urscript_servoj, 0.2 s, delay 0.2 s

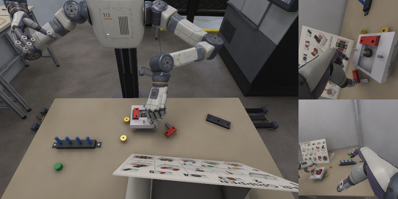R joints 28 55 19 139 -100 87 -101, 426 -239 318, 26 74 -62, 96 -27 8, 96, tips 15 -12 123, 24 105 124, 6 106 125, -10 40 67, -22 39 60. L joints 72 48 -72 106 46 -70 17, 618 208 87, 22 34 -91, -82 57 1, 45, tips 16 -6 124, 15 -88 125, 6 -43 74, -10 -41 66, -21 -40 59. Torso joints 625. Camera 980 152 607, -67 2 -74, 2 100 1
servoj([0.4959, 0.9631, 0.3394, 2.4173, -1.7442, 1.5259, -1.7673]) # right
rq_move(0) # right
set_thumb([0.015, -0.012, 0.123]) # right
set_index([0.024, 0.105, 0.124]) # right
set_middle([0.006, 0.106, 0.125]) # right
set_ring([-0.010, 0.040, 0.067]) # right
set_little([-0.022, 0.039, 0.060]) # right
servoj([1.2545, 0.8345, -1.2613, 1.8564, 0.8000, -1.2269, 0.3002]) # left
rq_move(135) # left
set_thumb([0.016, -0.006, 0.124]) # left
set_index([0.015, -0.088, 0.125]) # left
set_middle([0.006, -0.043, 0.074]) # left
set_ring([-0.010, -0.041, 0.066]) # left
set_little([-0.021, -0.040, 0.059]) # left
set_torso([0.625])

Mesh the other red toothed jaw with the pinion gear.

servoj([0.4942, 0.9629, 0.3414, 2.4173, -1.7436, 1.5266, -1.7685]) # right
set_index([0.023, 0.106, 0.124]) # right
set_ring([-0.010, 0.040, 0.066]) # right
set_little([-0.021, 0.039, 0.059]) # right
servoj([1.1933, 0.9542, -1.2465, 1.6859, 1.1705, -0.9016, -0.2556]) # left
rq_move(136) # left
set_thumb([0.016, -0.005, 0.124]) # left
